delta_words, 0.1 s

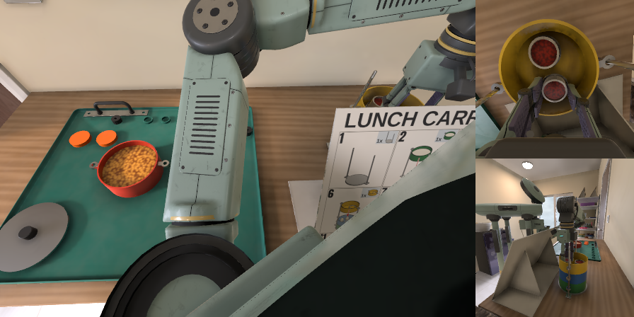R 333 307 314, 0 100 0, 97 0 -25, 43. Base. Head -33 55. Camera 437, 0 82 58, 100 0 0

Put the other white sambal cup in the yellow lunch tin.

R down 1 tipaway 0 open 4 B500500500
